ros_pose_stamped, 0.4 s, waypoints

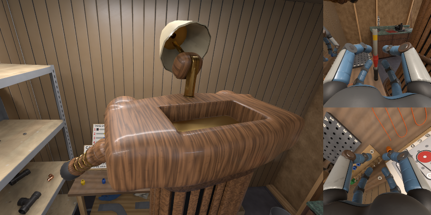R 647 -249 223, -2 0 -100, 97 -22 -1, 50, tips 0 -35 179, 34 0 179, 0 35 179, -34 0 179. L 454 29 316, -50 -87 -3, -63 33 70, 51, tips 0 35 179, 35 0 179, 0 -35 179, -35 0 178. Base. Camera -453 298 1127, 86 -33 -39, -33 -94 5
right_pose: {position: {x: 0.6471, y: -0.2492, z: 0.2230}, orientation: {x: -0.782, y: -0.623, z: 0.008, w: 0.004}}
right_gripper: {position: 0.0495}
right_thumb: {thumb_x: 0.0000, thumb_y: -0.0346, thumb_z: 0.1786}
right_index: {index_x: 0.0344, index_y: 0.0000, index_z: 0.1792}
right_middle: {middle_x: 0.0001, middle_y: 0.0345, middle_z: 0.1787}
right_ring: {ring_x: -0.0343, ring_y: 0.0003, ring_z: 0.1789}
left_pose: {position: {x: 0.4536, y: 0.0285, z: 0.3161}, orientation: {x: 0.570, y: -0.439, z: 0.091, w: 0.689}}
left_gripper: {position: 0.0509}
left_thumb: {thumb_x: 0.0000, thumb_y: 0.0353, thumb_z: 0.1792}
left_index: {index_x: 0.0347, index_y: 0.0002, index_z: 0.1790}
left_middle: {middle_x: 0.0003, middle_y: -0.0352, middle_z: 0.1786}
left_ring: {ring_x: -0.0348, ring_y: -0.0002, ring_z: 0.1785}
base: {forward: 0.0000, left: 0.0000, turn_left: 0.000}

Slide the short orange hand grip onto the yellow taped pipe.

right_pose: {position: {x: 0.7193, y: -0.2308, z: 0.1184}, orientation: {x: -0.711, y: -0.703, z: 0.002, w: 0.001}}
right_gripper: {position: 0.0494}
right_thumb: {thumb_x: 0.0000, thumb_y: -0.0352, thumb_z: 0.1787}
right_index: {index_x: 0.0342, index_y: 0.0000, index_z: 0.1787}
right_middle: {middle_x: 0.0001, middle_y: 0.0344, middle_z: 0.1787}
right_ring: {ring_x: -0.0342, ring_y: 0.0003, ring_z: 0.1790}
left_pose: {position: {x: 0.4916, y: 0.1660, z: 0.3642}, orientation: {x: 0.568, y: -0.440, z: 0.089, w: 0.690}}
left_gripper: {position: 0.0512}
left_thumb: {thumb_x: 0.0000, thumb_y: 0.0350, thumb_z: 0.1791}
left_index: {index_x: 0.0352, index_y: 0.0005, index_z: 0.1790}
left_middle: {middle_x: 0.0002, middle_y: -0.0357, middle_z: 0.1785}
left_ring: {ring_x: -0.0352, ring_y: 0.0000, ring_z: 0.1785}
base: {forward: -0.0001, left: -0.0002, turn_left: 0.000}
